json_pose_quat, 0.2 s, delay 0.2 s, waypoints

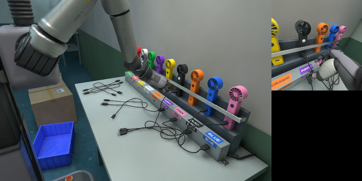R 531 -185 947, 50 29 -82, 50 -86 -1, 18, tips 12 18 104, 12 61 105, 6 36 62, -8 34 55. Base. Camera 80 -724 1269, 45 78 -43, 87 -49 1
{"arm": {"position": [0.531, -0.185, 0.947], "rotation": [0.082, -0.921, -0.247, -0.291], "gripper": 0.018, "thumb": [0.012, 0.018, 0.104], "index": [0.012, 0.061, 0.105], "middle": [0.006, 0.036, 0.062], "ring": [-0.008, 0.034, 0.055]}, "base": [0.000, 0.000, 0.000]}

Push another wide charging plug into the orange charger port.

{"arm": {"position": [0.487, -0.190, 0.939], "rotation": [0.136, -0.830, -0.494, -0.220], "gripper": 0.019, "index": [0.012, 0.062, 0.105], "middle": [0.006, 0.037, 0.062]}}
